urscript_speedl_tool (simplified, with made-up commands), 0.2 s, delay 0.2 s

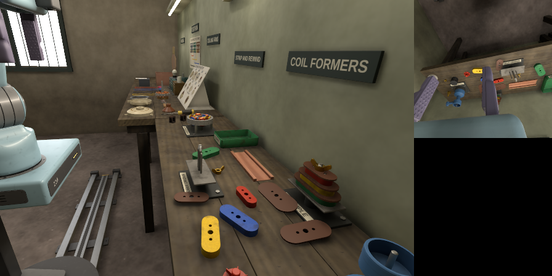R -261 6 357, 0 100 0, -23 0 97, 72. Camera 1165, 1 36 93, 100 -3 0

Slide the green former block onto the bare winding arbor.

speedl(in_tool([-0.069, 0.064, 0.055, 0.00, 0.00, -0.04]), a=5)
rq_move(74)
